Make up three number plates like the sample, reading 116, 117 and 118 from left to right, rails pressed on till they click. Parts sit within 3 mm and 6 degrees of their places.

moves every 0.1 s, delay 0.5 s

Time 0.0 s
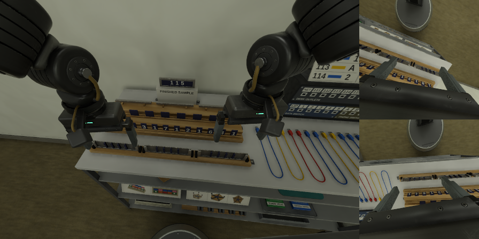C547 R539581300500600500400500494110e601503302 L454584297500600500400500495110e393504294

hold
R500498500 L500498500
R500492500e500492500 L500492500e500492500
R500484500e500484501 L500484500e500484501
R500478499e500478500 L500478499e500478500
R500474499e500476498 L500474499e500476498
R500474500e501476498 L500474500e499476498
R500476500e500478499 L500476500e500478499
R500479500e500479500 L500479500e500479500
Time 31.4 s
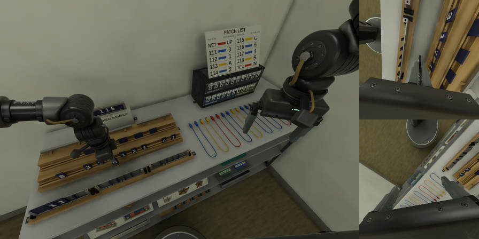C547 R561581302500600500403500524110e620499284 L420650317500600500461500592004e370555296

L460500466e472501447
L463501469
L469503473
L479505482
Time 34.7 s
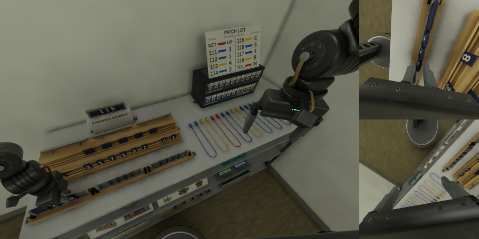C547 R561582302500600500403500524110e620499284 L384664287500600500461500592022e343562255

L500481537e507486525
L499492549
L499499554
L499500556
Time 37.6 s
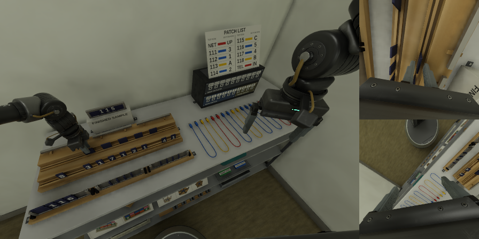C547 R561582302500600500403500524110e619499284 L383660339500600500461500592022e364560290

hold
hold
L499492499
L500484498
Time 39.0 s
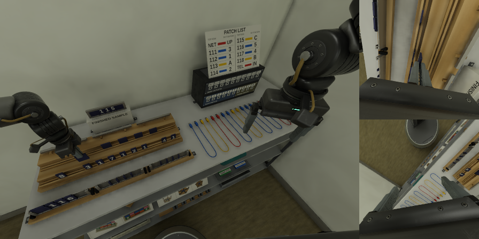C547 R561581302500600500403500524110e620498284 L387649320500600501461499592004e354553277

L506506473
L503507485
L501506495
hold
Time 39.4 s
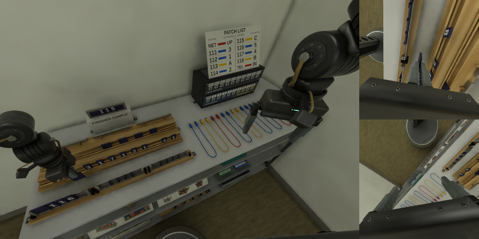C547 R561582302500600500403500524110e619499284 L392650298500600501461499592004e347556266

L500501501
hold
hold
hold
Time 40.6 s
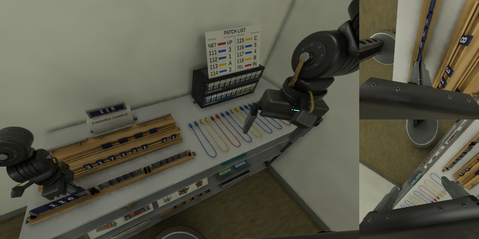C547 R561582302500600500403500524110e619499284 L393655291500600500461500592004e346559263

L500505500
hold
hold
hold
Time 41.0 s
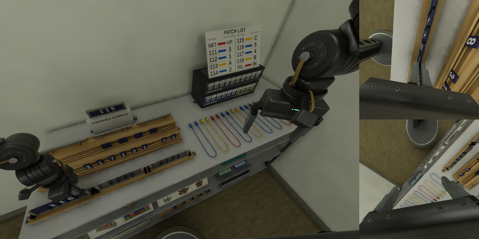C547 R561581302500600500403500524110e620499284 L393663291500600500461500592004e348562265

L500500500
L500500500500500500518
hold
hold
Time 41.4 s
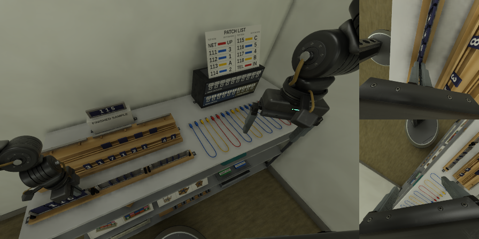C547 R561581302500600500403500524110e619499284 L393664291500600500461500592004e348562266

hold
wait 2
L500496500500500500510
L500489500
L497482504
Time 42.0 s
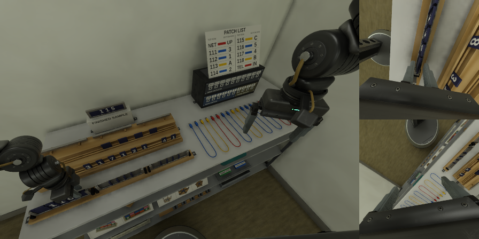C547 R561581302500600500403500524110e619499284 L393664291500600500461500592022e348562266

L490476512
L482479523
L474488533
L470496539
L468500540
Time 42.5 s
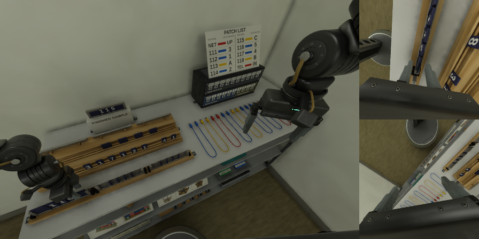C547 R561581302500600500403500524110e620499284 L393661291500600500461500592032e347560264

L468500541e506496516
L469500540e510495518
L468499540
L468500540
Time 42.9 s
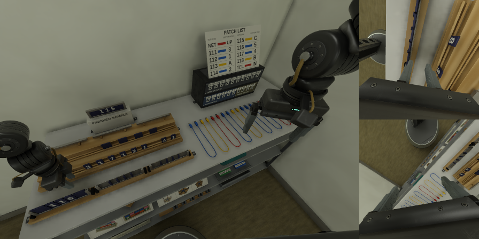C547 R561581302500600500403500524110e619499284 L384654302500600500461500592032e347557264

L468500541
L468501541
L469501539
L473503534
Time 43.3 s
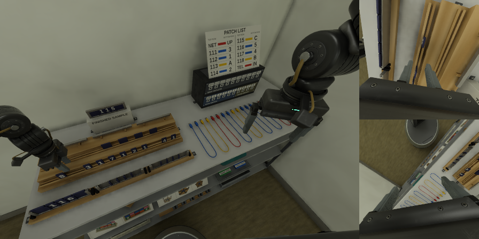C547 R561582302500600500403500524110e620499284 L371654319500600500461501592032e350556271

L480504526
L487506516
L494506508
L497504502
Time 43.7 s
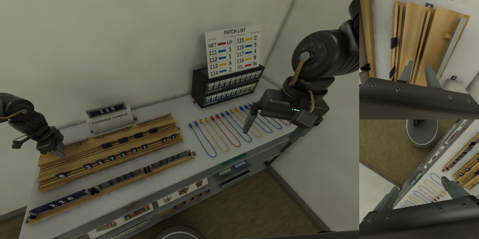C547 R561582302500600500403500524110e620499284 L357654337501600500461501592032e359557284

L499502500
hold
hold
hold
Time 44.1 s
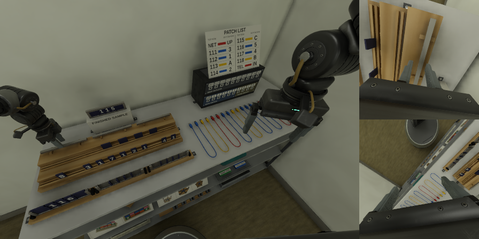C547 R561582302500600500403500524110e619499284 L350656346500600500461500592032e367561293

hold
L500504499
L500509499
L500511500
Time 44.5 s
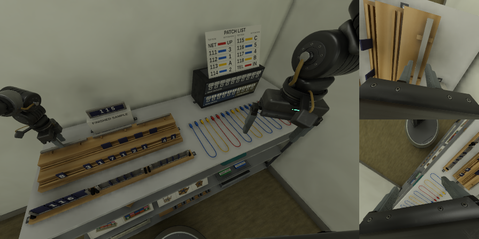C547 R561582302500600500403500524110e620499284 L350657347500600500461500592032e367562293

L500510501
L501506500
hold
hold
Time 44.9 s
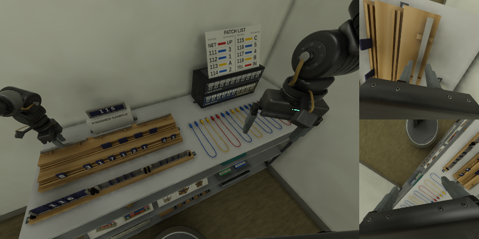C547 R561582302500600500403500524110e619499284 L349658347500600500461500592032e367563293

L500499499500500500468
hold
hold
hold
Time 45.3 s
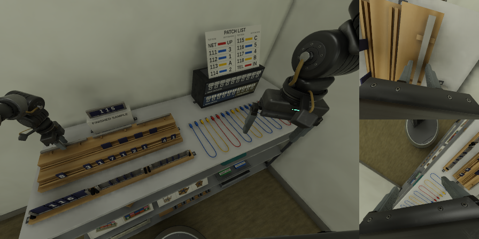C547 R561582302500600500403500524110e620499284 L350661347500600500461500592032e368565294

hold
hold
hold
hold
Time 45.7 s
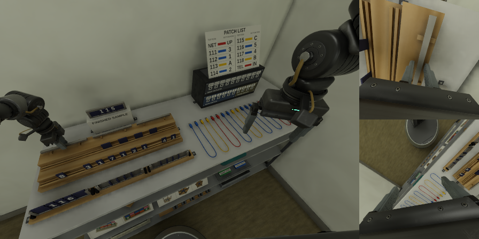C547 R561582302500600500403500524110e620499284 L350661347500600500461500592013e368565294

L500493499
L502487494
L509487479e476482475
L516492462e466484462
L520496453e467489455
L521498450
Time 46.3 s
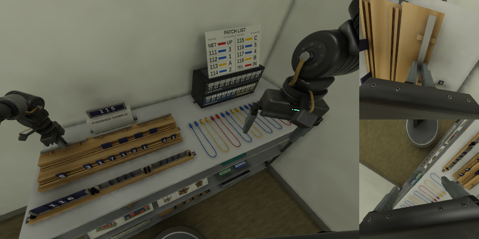C547 R561582302500600500403500524110e620499284 L350660346500600500461500592012e367564293

L521500450
L522501451
L522501451
L522501450
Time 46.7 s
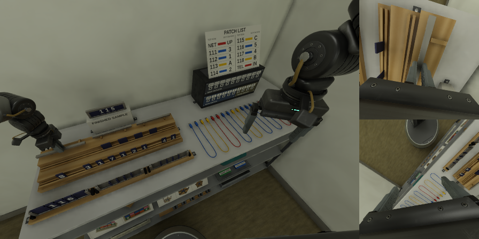C547 R561582302500600500403500524110e619499284 L355657333499600500461499592012e355558279

L522501449
L521501450e491500471
L520503455
L518505461
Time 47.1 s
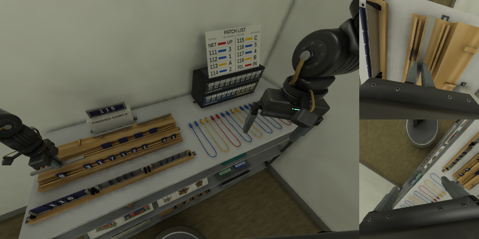C547 R561581302500600500403500524110e620498284 L364656312499600500461499592012e346557262

L512508473
L506508486
L502506495
L500503499
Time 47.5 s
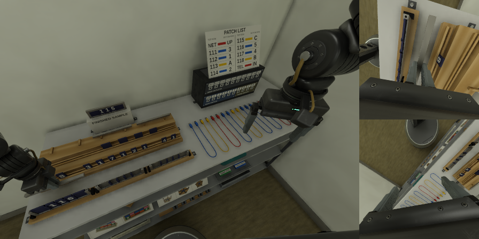C547 R561581302500600500403500524110e620499284 L373657292500600501461499592012e342558249

L500501500
hold
hold
hold
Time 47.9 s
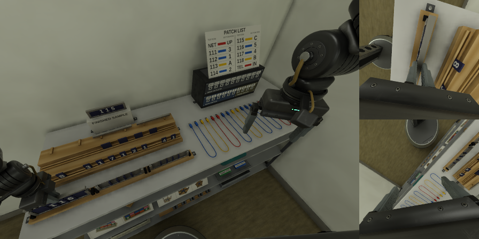C547 R561582302500600500403500524110e620499284 L376660284500600500461500592012e341560245

L500502500
L500505500
L500506500
L500505500
L499506500
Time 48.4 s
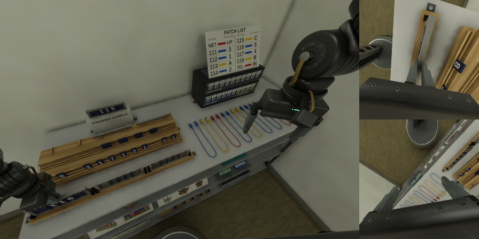C547 R561582302500600500403500524110e619499284 L376661284500600500461500592012e341560246

L500507500
L500505500
hold
hold
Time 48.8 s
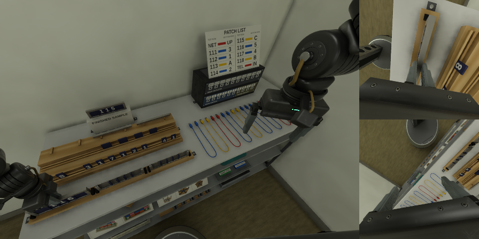C547 R561582302500600500403500524110e620499284 L376663283500600500461500592012e341561246

L500502500
L500500500
L500499500
hold
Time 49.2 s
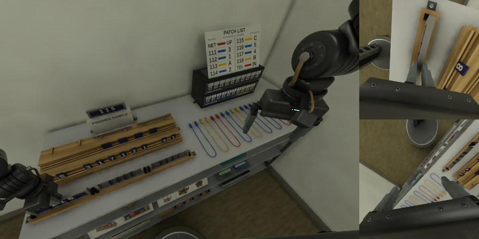C547 R560582303500600500403500524110e619499285 L376664284500600500461500592012e341561247

hold
L500500500
L500502500500500500520
hold
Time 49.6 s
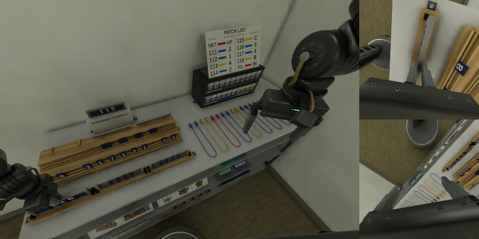C547 R561581302500600500403500524110e620499284 L376664283500600500461500592012e341561246

hold
hold
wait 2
L500498500500500500490
L500492500
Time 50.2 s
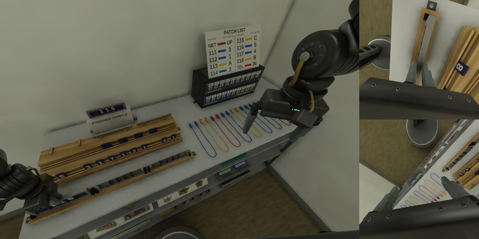C547 R561582302500600500403500524110e619499284 L376664284500600500461500592029e341561247

L501485501
L503478508
L507474517
L512480530
